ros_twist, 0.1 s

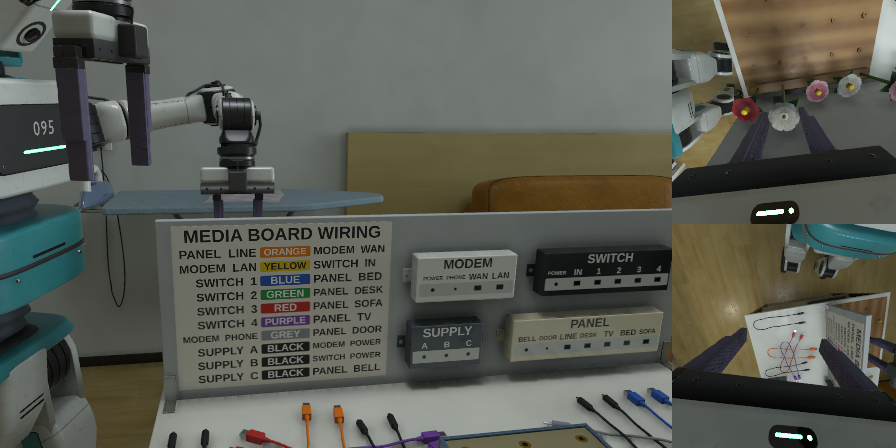R 342 -149 453, 0 0 -100, 0 100 0, 128. L 400 157 242, 4 -14 -99, 95 30 0, 53. Base. Camera 692 -777 538, -12 97 -23, 99 13 2

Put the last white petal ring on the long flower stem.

right_twist: {linear: {x: 0.000, y: 0.000, z: 0.000}, angular: {x: 0.00, y: 0.00, z: 0.00}}
right_gripper: {position: 0.128}
left_twist: {linear: {x: -0.001, y: 0.000, z: -0.003}, angular: {x: 0.00, y: 0.00, z: 0.00}}
left_gripper: {position: 0.067}
cmd_vel: {linear: {x: 0.000, y: 0.000}, angular: {z: 0.00}}
